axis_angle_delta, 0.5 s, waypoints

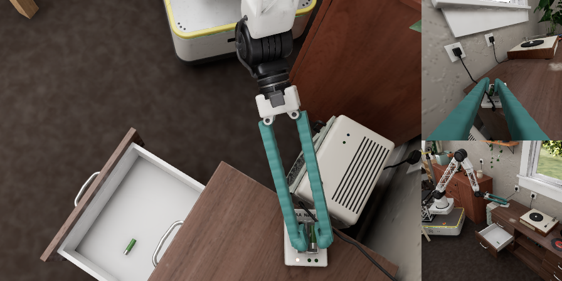R 1041 -94 638, 93 4 -37, -11 -92 -38, 18. Camera 1024 -309 1486, -26 7 -96, 23 97 1

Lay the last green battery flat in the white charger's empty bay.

position: -1.2 -3.9 4.9; rotation: -0.16 0.67 -0.72 3.5; gripper: 1.8
